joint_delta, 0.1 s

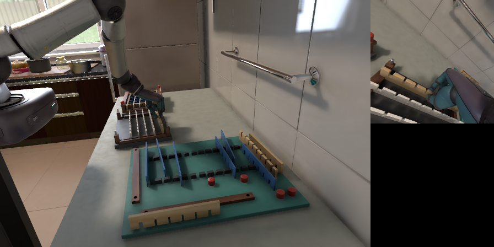R joints -14 68 46 101 63 -65 -53, 475 335 62, 10 -4 -99, 100 -2 10, 0, tips 15 37 124, 17 55 126, 7 44 69, -10 40 62, -20 38 57. Torso joints 739. Base. Camera 490 -651 437, 10 91 -40, 99 -13 -6

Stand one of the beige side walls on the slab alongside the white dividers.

R506506496505481508519500t501510497i501490497m500500500r500500500l501500500
